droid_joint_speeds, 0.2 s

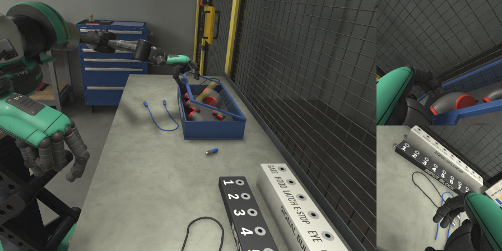R joints 52 100 -33 128 88 -62 27, 431 -326 195, 0 0 -100, 99 17 0, 38, tips 16 20 124, 23 74 125, 6 73 125, -10 40 66, -21 39 60. L joints 54 72 -50 125 13 -87 83, 540 367 148, 38 29 -88, -70 -52 -48, 48, tips 15 -15 124, 24 -78 125, 6 -78 125, -10 -40 66, -21 -39 60. Torso joints 241. Base. Camera 685 -641 462, -12 89 -45, 99 16 5

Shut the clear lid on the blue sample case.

[0.00, 0.02, -0.01, 0.00, 0.01, 0.01, 0.00, 0.60, 0.000, 0.000, 0.000, 0.000, 0.000, 0.000, 0.000, 0.000, 0.000, 0.000, 0.000, 0.000, 0.000, 0.000, 0.000, -0.22, 0.07, -0.10, 0.09, -0.20, 0.05, 0.24, 0.52, 0.000, -0.004, 0.005, 0.000, 0.000, 0.000, 0.000, 0.000, 0.000, 0.000, 0.000, 0.000, 0.000, 0.000, 0.000, 0.000, 0.000, 0.000, 0.00]
